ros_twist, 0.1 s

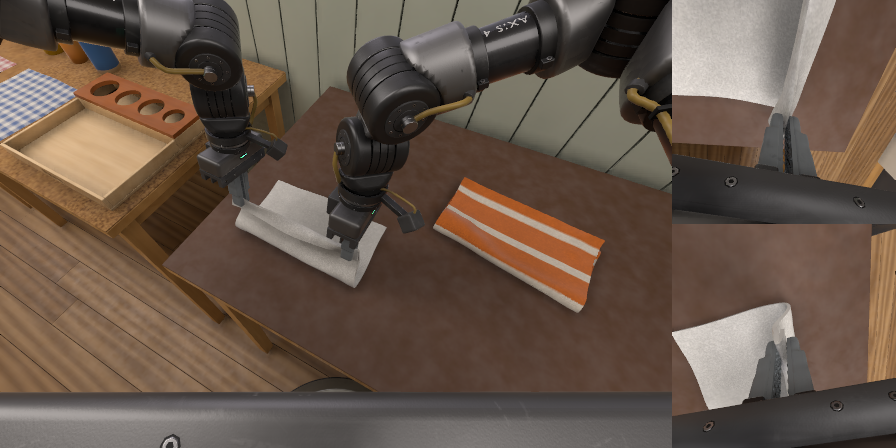R 385 -24 92, -17 10 -98, -87 45 20, 8. L 501 184 92, -15 8 -98, -86 48 17, 4. Base. Head 0 56. Camera 121 0 565, 56 0 -83, 0 -100 0

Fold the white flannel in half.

right_twist: {linear: {x: 0.081, y: -0.048, z: -0.022}, angular: {x: 0.10, y: 0.14, z: -0.02}}
right_gripper: {position: 0.005}
left_twist: {linear: {x: 0.081, y: -0.047, z: -0.021}, angular: {x: 0.06, y: 0.11, z: 0.00}}
left_gripper: {position: 0.000}
cmd_vel: {linear: {x: 0.000, y: 0.000}, angular: {z: 0.00}}
head: {pan: 0.00, tilt: 0.00}
